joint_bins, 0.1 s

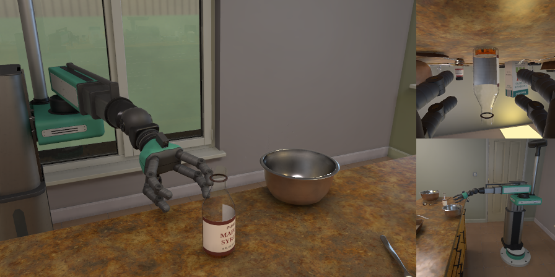R joints 82 72 92 0 -21 -91, 174 -865 76, 13 -93 -35, 99 14 0, 77, tips 19 -47 146, 18 46 146, -18 46 147, -18 -46 146. Torso joints 782. Camera -65 -1461 421, 41 85 -34, 90 -44 -1

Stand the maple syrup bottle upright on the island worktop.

done
